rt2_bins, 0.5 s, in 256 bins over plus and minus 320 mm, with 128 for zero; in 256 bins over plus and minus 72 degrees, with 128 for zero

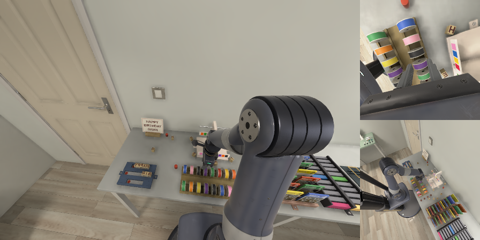R 392 63 101, 0 11 -99, 100 -6 0, 36. Base. Camera 25 162 730, 76 7 -65, 10 -100 0

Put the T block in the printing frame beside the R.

0 149 79 128 132 128 126 173 128 128 128
